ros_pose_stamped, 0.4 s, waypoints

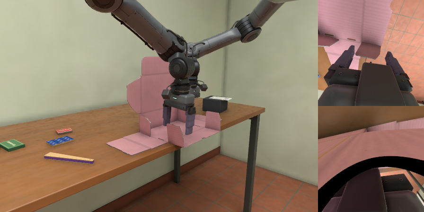R 432 -126 56, 1 0 -100, 1 -100 0, 2. L 295 115 75, 8 0 -100, -100 -1 -8, 94. Base. Camera -228 715 326, 70 -68 -22, -70 -72 0
right_pose: {position: {x: 0.4321, y: -0.1265, z: 0.0559}, orientation: {x: 1.000, y: 0.005, z: 0.006, w: 0.001}}
right_gripper: {position: 0.0020}
left_pose: {position: {x: 0.2947, y: 0.1152, z: 0.0747}, orientation: {x: -0.710, y: 0.703, z: -0.030, w: 0.029}}
left_gripper: {position: 0.0940}
base: {forward: 0.0000, left: 0.0000, turn_left: 0.000}

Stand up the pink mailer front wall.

right_pose: {position: {x: 0.4281, y: -0.1278, z: 0.0409}, orientation: {x: 1.000, y: 0.003, z: 0.001, w: 0.002}}
right_gripper: {position: 0.0000}
left_pose: {position: {x: 0.2757, y: 0.1172, z: 0.0831}, orientation: {x: -0.693, y: 0.688, z: -0.151, w: 0.153}}
left_gripper: {position: 0.0640}
base: {forward: -0.0002, left: 0.0000, turn_left: 0.000}
